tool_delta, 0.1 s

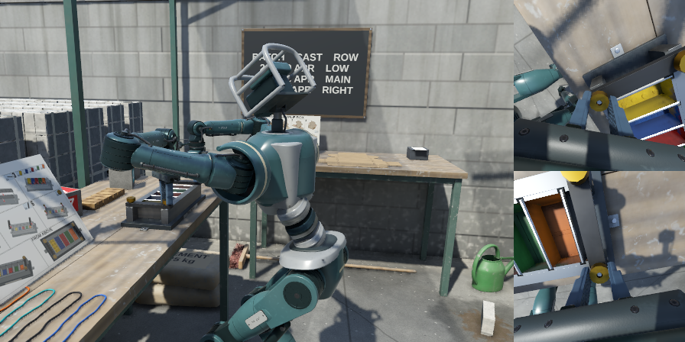R -243 380 1606, 0 100 1, 13 -1 99, 27. L -297 378 1274, 0 100 0, -65 0 76, 27. Base. Camera 475, 0 21 98, 100 -2 0

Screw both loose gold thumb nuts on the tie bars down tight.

R500500500500500498495 L500500500500500500495
